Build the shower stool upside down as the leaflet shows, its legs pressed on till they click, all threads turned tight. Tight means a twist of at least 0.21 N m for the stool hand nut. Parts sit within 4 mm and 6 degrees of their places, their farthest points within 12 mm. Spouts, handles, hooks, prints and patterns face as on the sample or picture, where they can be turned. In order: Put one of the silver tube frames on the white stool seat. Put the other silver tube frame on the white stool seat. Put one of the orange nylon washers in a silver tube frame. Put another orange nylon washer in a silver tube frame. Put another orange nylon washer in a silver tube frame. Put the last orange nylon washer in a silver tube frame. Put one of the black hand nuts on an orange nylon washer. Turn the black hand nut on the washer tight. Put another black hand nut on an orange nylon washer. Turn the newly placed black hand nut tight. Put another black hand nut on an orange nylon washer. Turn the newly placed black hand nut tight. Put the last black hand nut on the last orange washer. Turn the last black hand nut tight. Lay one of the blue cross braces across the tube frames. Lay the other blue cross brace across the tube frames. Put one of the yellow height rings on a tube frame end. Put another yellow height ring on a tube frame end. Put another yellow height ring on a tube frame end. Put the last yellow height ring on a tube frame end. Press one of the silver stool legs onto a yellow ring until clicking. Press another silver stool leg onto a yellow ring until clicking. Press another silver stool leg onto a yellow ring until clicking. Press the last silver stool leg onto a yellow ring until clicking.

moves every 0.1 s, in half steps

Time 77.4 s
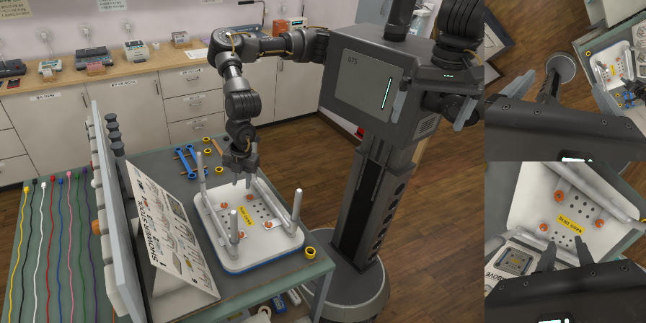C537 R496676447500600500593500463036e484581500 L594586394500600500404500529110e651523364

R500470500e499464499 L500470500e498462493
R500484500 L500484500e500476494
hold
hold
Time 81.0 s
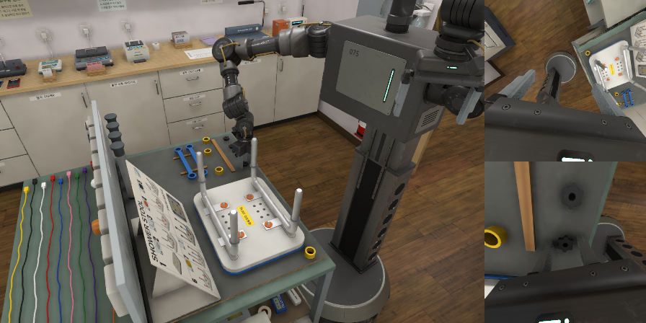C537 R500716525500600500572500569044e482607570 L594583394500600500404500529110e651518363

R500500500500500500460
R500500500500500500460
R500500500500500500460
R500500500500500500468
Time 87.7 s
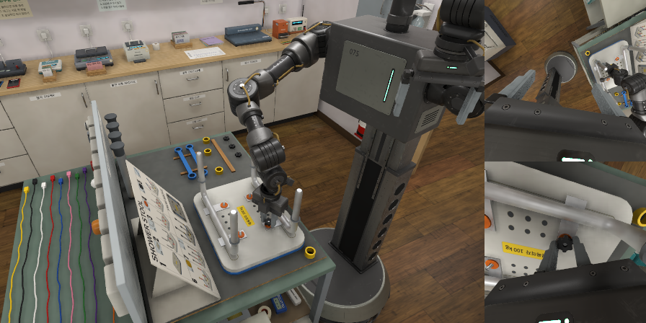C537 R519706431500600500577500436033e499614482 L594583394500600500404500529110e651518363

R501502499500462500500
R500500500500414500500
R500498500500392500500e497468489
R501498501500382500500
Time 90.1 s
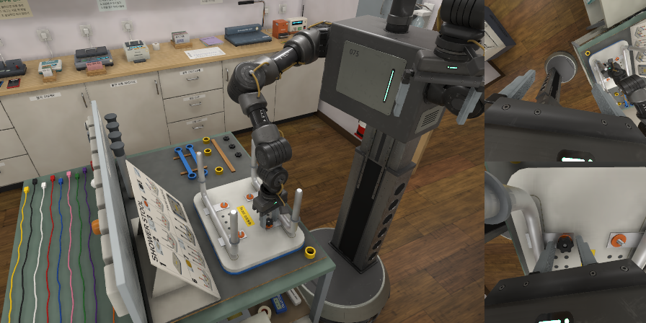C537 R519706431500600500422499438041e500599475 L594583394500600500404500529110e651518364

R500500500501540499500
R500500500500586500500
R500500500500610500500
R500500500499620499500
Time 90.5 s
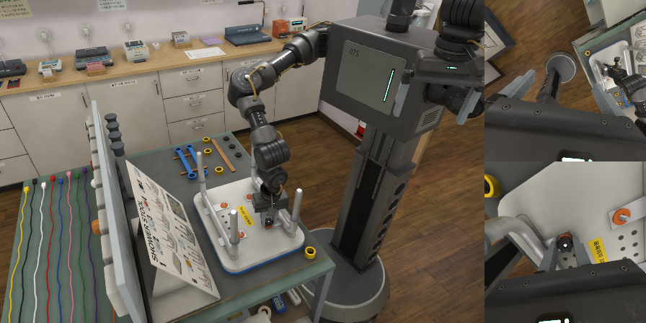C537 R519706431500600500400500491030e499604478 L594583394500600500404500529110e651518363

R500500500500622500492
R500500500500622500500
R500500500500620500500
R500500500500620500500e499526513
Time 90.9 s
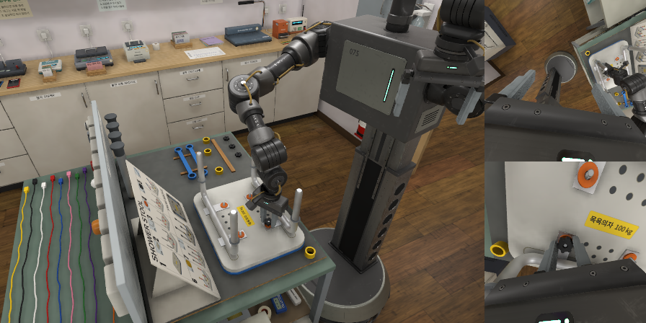C537 R519707431500600500426500567030e499611481 L594583394500600500404500529110e651518363

R500500500500622500500e499512507
R500500500500620500500e500502500
R500500500500620500500e500500500
R501500499500620500500e500498500
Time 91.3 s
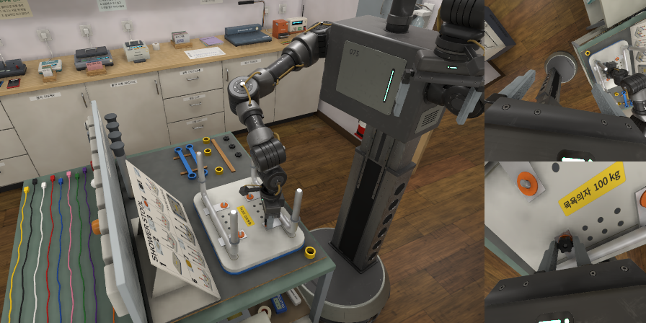C537 R519707431500600500498500600030e499613482 L594583394500600500404500529110e651518363

R501500499499622501500e500500500
R501500499499622501500e499498501
R501500499500622500500e500498500 L500500500
R501500499500622500500e500502500
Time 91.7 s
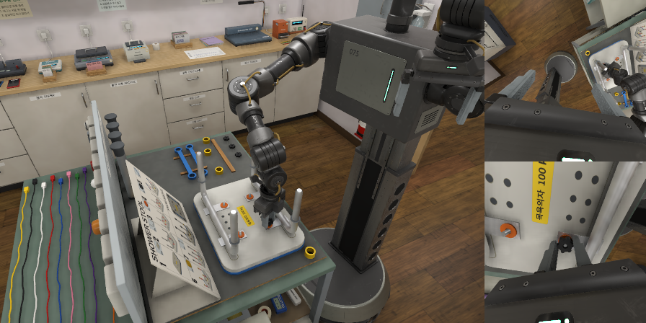C537 R519707431500600500573500569030e499612482 L594583394500600500404500529110e651518363

R501500499500620500500e500498500
R501500499500622500500e500500500
R501500499500622500500e500498500
R501500499500620500500e500500500
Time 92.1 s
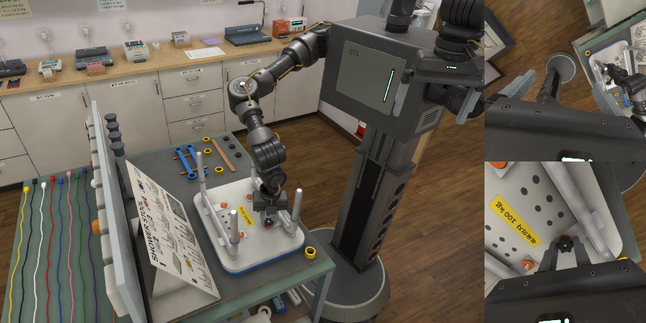C537 R519707431500600500600500493030e498613482 L594583394500600500404500529110e651518363

R501500499500618500500e500502500
R500500497500606500500
R500500497500586500500
R499500499500552500500
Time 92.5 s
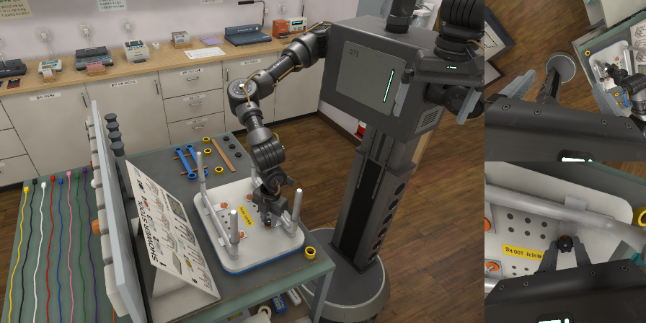C537 R519707431501600500574500433030e498615483 L594583394500600500404500529110e651518364

hold
hold
hold
R499500499500470500511
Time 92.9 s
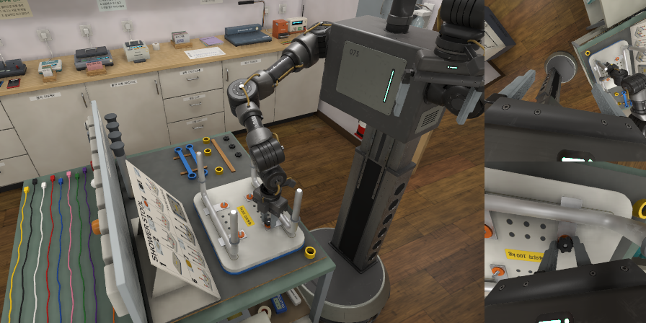C537 R519707431501600500572499431030e498615483 L594583394500600500404500529110e651518364

R499500499501438501500
R499500499499406501500e500470486
R500500500500388500500
R500500500500380500500
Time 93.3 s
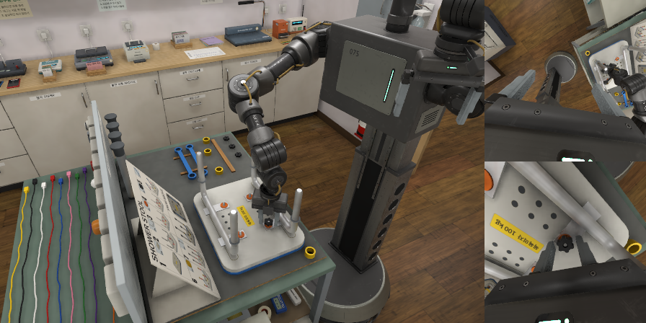C537 R519707431500600500599500488041e498611481 L594583394500600500404500529110e651518363

R501500501500378500500
R500498500500380500500e504462481
R501498501500380500500
R500498500500380500500
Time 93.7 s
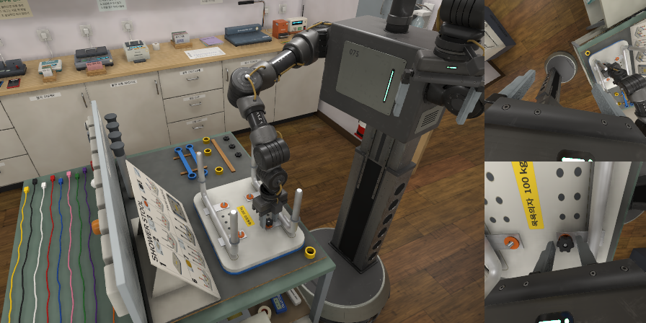C537 R519707431500600500576500565041e499604478 L594583394500600500404500529110e651518364

R500500500500380500500
R499500501500380500500e505480488
R499500501500380500500e504486493
R500500500500380500500e501494499
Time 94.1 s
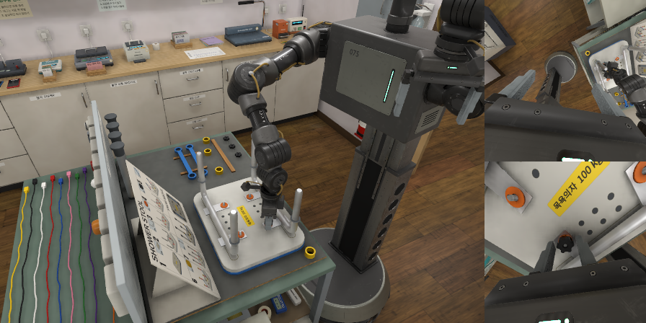C537 R519707431500600500504500600041e500600475 L594583394500600500404500529110e651518364

R500500500500380500500e499500504
R500500500500378500500
R500500500500378500500e500496500
R500498500500378500500e499502501
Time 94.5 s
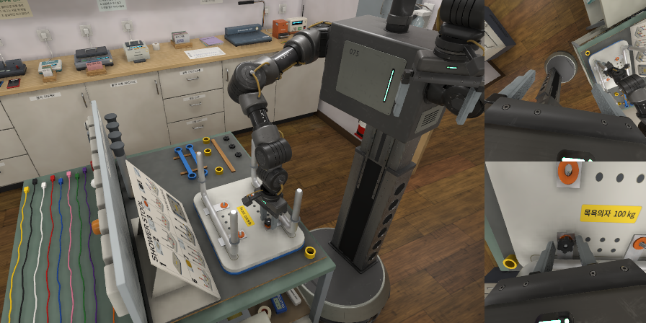C537 R519707431500600500430500571041e501599475 L594583394500600500404500529110e651518363

R501500501500378500500e495508509
R500500500500380500500e499498504
R500500500500380500500e500500500
R500500500500378500500e500500500
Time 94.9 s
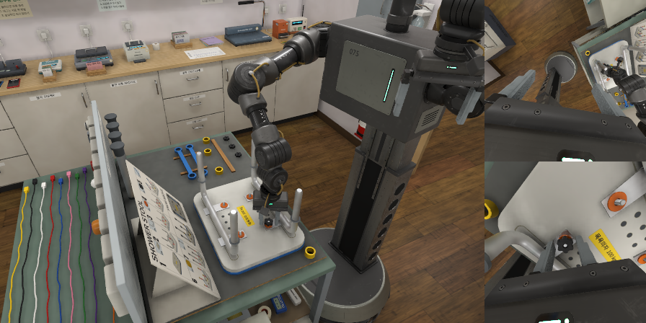C537 R519707431500600500400500496041e500599475 L594583394500600500404500529110e651518363

R500500500500382500500e499498501
R500500500500396500500e500498500
R500500500500422500482e500502500
R500500500500478500500
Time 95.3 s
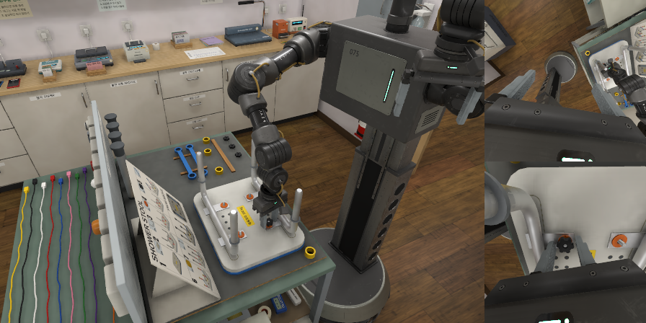C537 R519707431500600500422500438031e500599475 L594583394500600500404500529110e651518363

R500500500500538500500
R500500500500586500500
R500500500500610500500
R500500500499620499492
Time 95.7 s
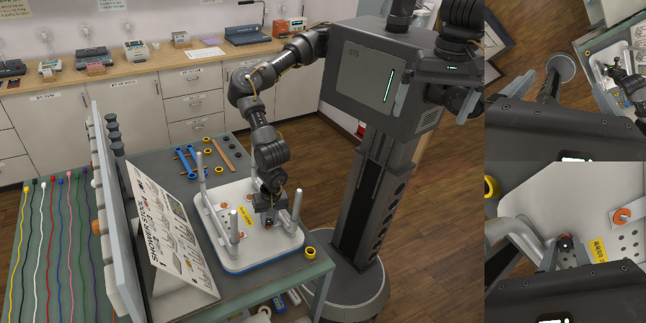C537 R519707431500600500400500491029e499604478 L594583394500600500404500529110e651518363

R500500500499620499500
R500500500500622500500
R500500500500620500500
R501500501500620500500
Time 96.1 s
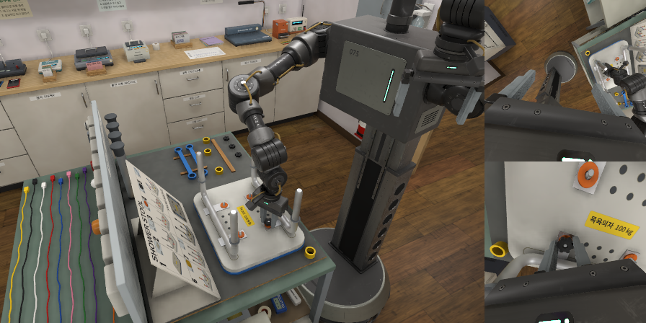C537 R519707431500600500426500567029e499611481 L594583394500600500404500529110e651518363

R501500501500622500500e500512506
R501500501500622500500e500502500
R501500501500620500500e500496497
R503500500500620500500e500500500
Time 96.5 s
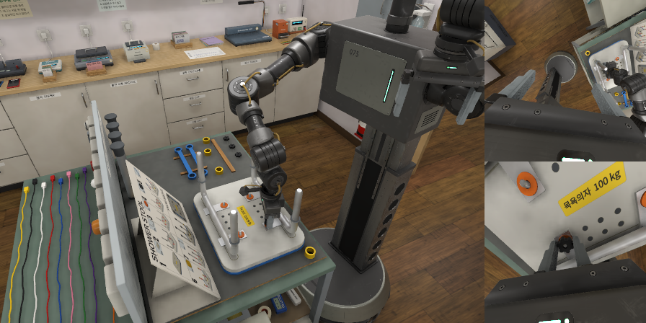C537 R519707431500600500499500600029e498613482 L594583394500600500404500529110e651518364

R501500499500622500500e500502503
R501500499500622500500e501498499
R501500499500620500500e500500500
R501500499500622500500e500498500
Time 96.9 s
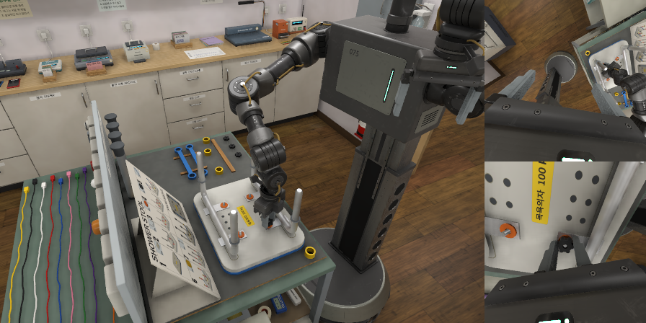C537 R519707431500600500573500569029e499613482 L594583394500600500404500529110e651518363

R501500499500620500500e500498500
R501500499500622500500e500500500
R501500499500622500500e500500500
R501500499500622500500e501506501
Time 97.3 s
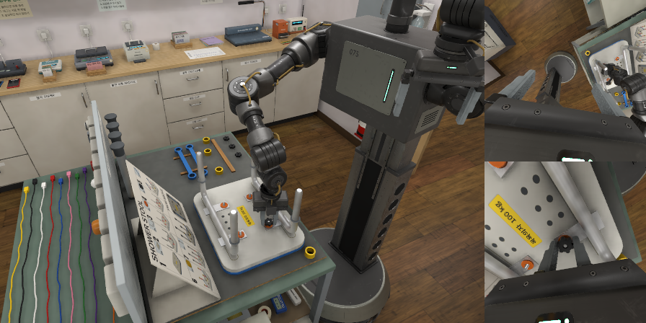C537 R519707431500600500600500493029e498613482 L594583394500600500404500529110e651518364

R501500499500618500500e500500500
R500500497500604500500
R500500497500586500500
R500500497500552500500
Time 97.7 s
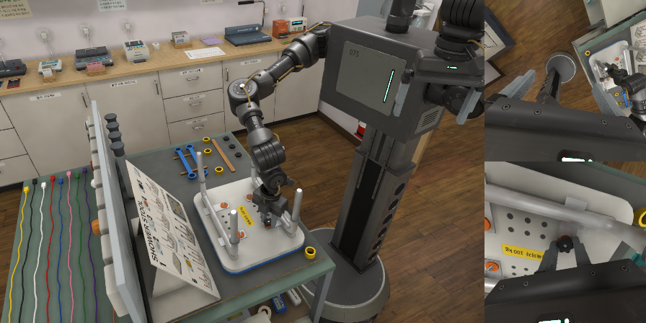C537 R519707431500600501575500434029e499615482 L594583394500600500404500529110e651518364

hold
Re500492497
hold
hold
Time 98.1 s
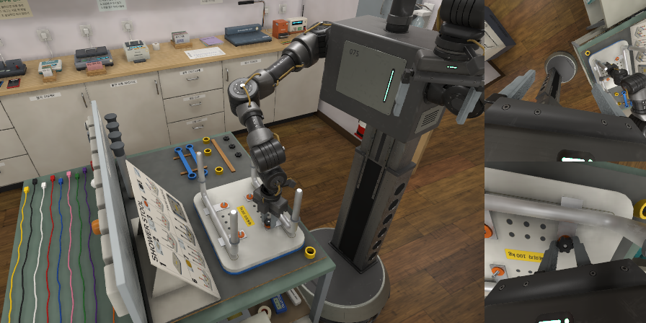C537 R519707431501600500571500430029e499614482 L594583394500600500404500529110e651518364

hold
R500500500500500500500
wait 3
R499500499499470501512
R499500499499438501500
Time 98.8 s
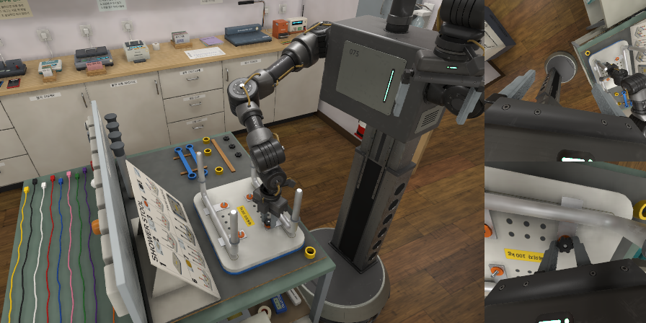C537 R519707431501600500575500434029e498614482 L594583394500600500404500529110e651518363

R499500499499406501500
R500498500500390500500e501468484
R500498500500382500500
R500498500500380500500
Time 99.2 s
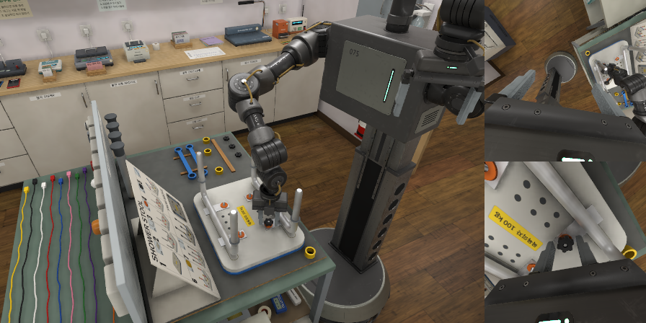C537 R519707431500600500600500499041e498608480 L594583394500600500404500529110e651518363

R501500501500380500500e504468484
R500500500500378500500
R500500500500378500500e508462480
R500500500500380500500
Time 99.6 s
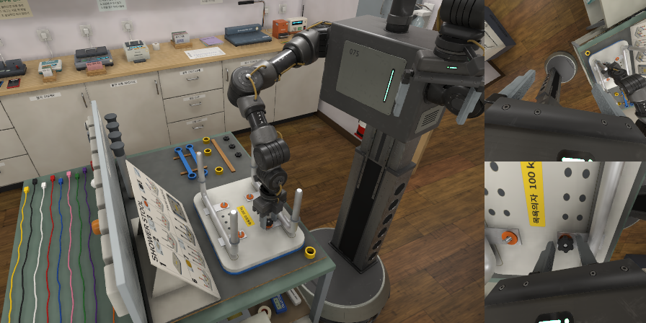C537 R519707431500600500569500573041e500602477 L594583394500600500404500529110e651518363

R500500500500380500500e504480493
R501498501500380500500e500498500
R500498500500380500500e497506506
R499500501500380500500
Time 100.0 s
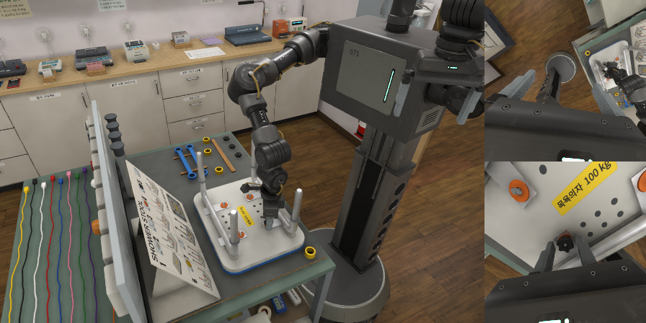C537 R519707431500600500494500600041e500600476 L594583394500600500404500529110e651518363

R500500500500378500500e500498500
R500500500500378500500e500500500
R500500500500378500500e500500500
R500500500500378500500e499498504
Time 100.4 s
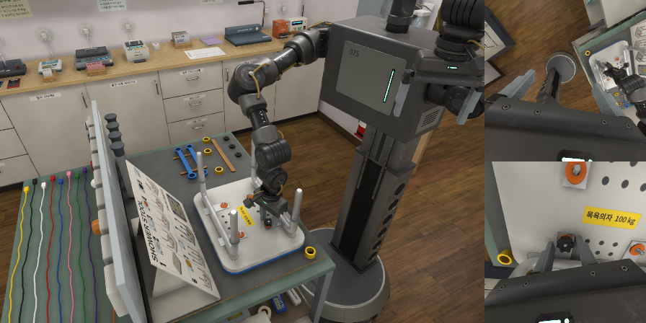C537 R519707431500600500423500564041e500600475 L594583394500600500404500529110e651518363

R500500500499378499500e497502503
R500500500500380500500e499502501
R500500500500380500500e500500500
R500500500500382500500e500498500
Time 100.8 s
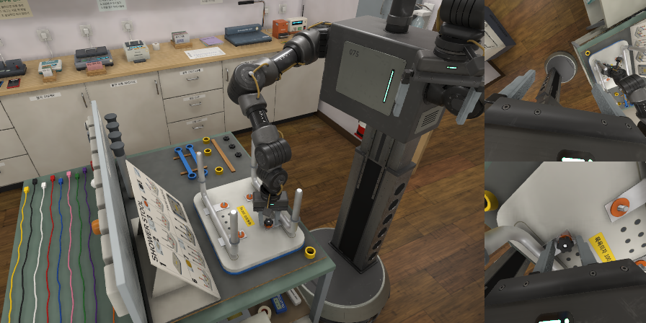C537 R519707431500600500401500486041e500600475 L594583394500600500404500529110e651518364

R500500500500394500500e500498500
R500500500500418500481e500500500
R500498500500478500500
R500500500500540500500
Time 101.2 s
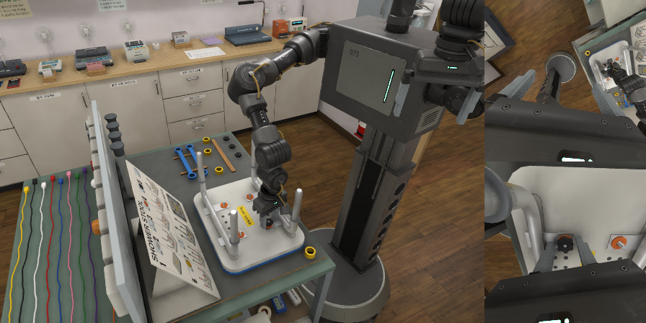C537 R519707431500600500421500439034e500600475 L594583394500600500404500529110e651518364

R500500500500586500500
R500500500500610500500
R500500500500618500500
R500500500500620500492
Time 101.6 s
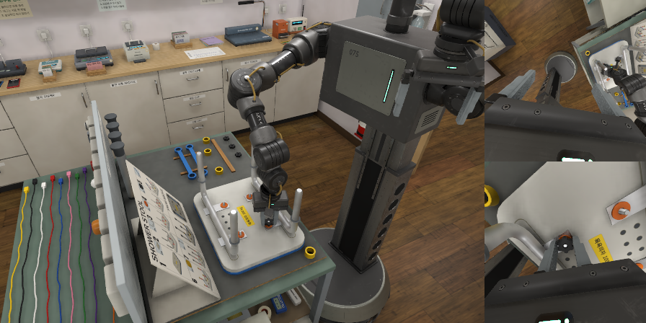C537 R519707431500600500400500501030e499606478 L594583394500600500404500529110e651518364

R500500500499622501500
R500500500499622501500
R500500500500620500500
R500500500500616500500e502512504
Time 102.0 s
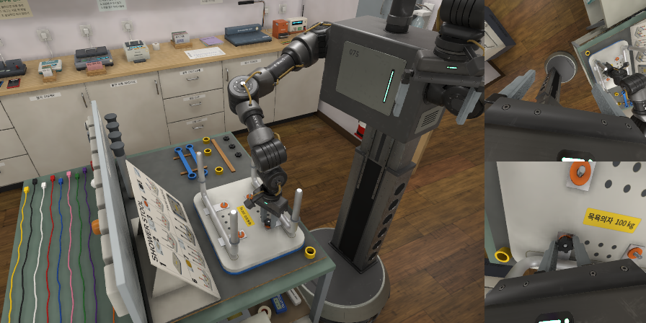C537 R519707431500600500433500574030e499613482 L594583394500600500404500529110e651518364

R500500500500592500500
R500500500500562500500
R500500500500544500500
R500500500500540500500e501498496
